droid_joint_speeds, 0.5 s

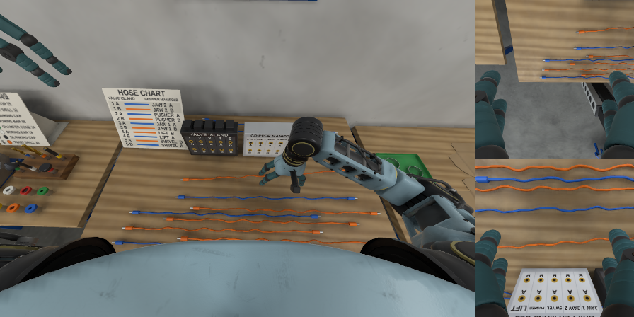R joints 37 45 -53 132 59 -107 -19, 335 -147 1078, 0 0 -100, 2 100 0, 112, tips 19 -66 131, 19 66 131, -19 66 131, -19 -66 131. L joints -5 126 24 93 127 -104 105, 396 392 1408, -2 1 -100, -3 -100 -1, 112, tips 19 66 131, 19 -66 131, -19 -66 131, -19 66 131. Torso joints 890. Base. Head 0 60. Camera 120 0 1574, 51 0 -86, 0 -100 0

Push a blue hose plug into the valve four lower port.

[-0.01, 0.01, 0.00, 0.01, 0.00, 0.01, -0.01, 0.00, 0.000, 0.000, 0.000, 0.000, 0.000, 0.000, 0.000, 0.000, 0.000, 0.000, 0.000, 0.000, -0.18, -0.90, -0.38, 0.49, -1.03, 0.15, -0.86, 0.00, 0.000, 0.000, 0.000, 0.000, 0.000, 0.000, 0.000, 0.000, 0.000, 0.000, 0.000, 0.000, 0.002, 0.000, 0.000, 0.000, 0.00, 0.00]
